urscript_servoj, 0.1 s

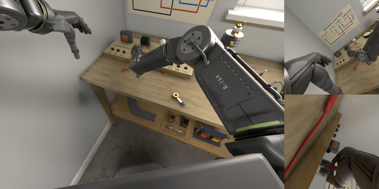R joints 97 2 -143 67 -163 57 -118, 740 -101 62, 68 -66 -31, 72 68 13, 1, tips 12 29 89, 16 47 91, 6 38 52, -9 36 47, -18 35 42. L joints 145 48 -122 125 79 -52 66, 485 121 285, 24 -8 -97, -92 29 -25, 81, tips 13 10 103, 18 -89 104, 3 -90 105, -11 -90 102, -24 -88 86. Torso joints 622. Base. Camera 123 -9 482, 58 -9 -81, -15 -99 0
servoj([1.6989, 0.0395, -2.4895, 1.1608, -2.8491, 0.9956, -2.0643]) # right
rq_move(253) # right
set_thumb([0.012, 0.029, 0.089]) # right
set_index([0.016, 0.047, 0.091]) # right
set_middle([0.006, 0.038, 0.052]) # right
set_ring([-0.009, 0.036, 0.047]) # right
set_little([-0.018, 0.035, 0.042]) # right
servoj([2.5380, 0.8458, -2.1327, 2.1868, 1.3831, -0.9038, 1.1516]) # left
rq_move(0) # left
set_thumb([0.013, 0.010, 0.103]) # left
set_index([0.018, -0.089, 0.104]) # left
set_middle([0.003, -0.090, 0.105]) # left
set_ring([-0.011, -0.090, 0.102]) # left
set_little([-0.024, -0.088, 0.086]) # left
set_torso([0.622])
set_base([0.000, 0.000, 0.0000])

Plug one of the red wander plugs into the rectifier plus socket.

servoj([1.6700, 0.0371, -2.4869, 1.1370, -2.8497, 0.9835, -2.0860]) # right
rq_move(255) # right
set_thumb([0.019, 0.052, 0.074]) # right
set_index([0.022, 0.024, 0.072]) # right
set_middle([0.006, 0.038, 0.053]) # right
set_ring([-0.009, 0.037, 0.046]) # right
servoj([2.5331, 0.8414, -2.1337, 2.1819, 1.3811, -0.9010, 1.1519]) # left
set_base([0.000, 0.000, -0.0004])
